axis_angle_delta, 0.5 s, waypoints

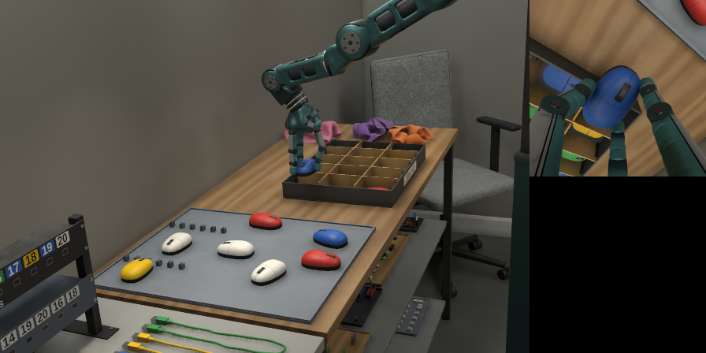R 540 85 125, 1 4 -100, 92 40 3, 63, tips 0 -39 161, 33 19 164, -37 21 164. Base. Camera -640 1422 701, 67 -67 -32, -72 -69 -7

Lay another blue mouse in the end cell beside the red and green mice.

position: -1.7 -5.4 -2.7; rotation: -0.01 0.06 -1.00 47.2; gripper: 4.8; thumb: 0.0 1.0 -0.1; index: -0.4 -0.2 0.0; middle: 0.5 -0.2 0.0
base: 0.0 0.0 0.0
